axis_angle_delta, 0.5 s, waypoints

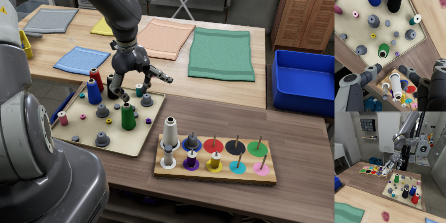R 571 88 992, 4 -3 -100, 85 -53 5, 44, tips 0 -35 176, 30 119 162, 0 33 178, -30 123 159. Base. Camera -98 -311 1620, 68 28 -68, 39 -92 0

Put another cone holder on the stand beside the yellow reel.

position: 1.3 15.9 -9.1; rotation: 0.04 -0.02 -1.00 8.6; gripper: 4.5; thumb: 0.0 0.0 0.0; index: 0.0 0.5 -0.6; middle: 0.0 -0.1 0.0; ring: 0.0 0.2 -0.2
base: 0.0 0.0 0.0
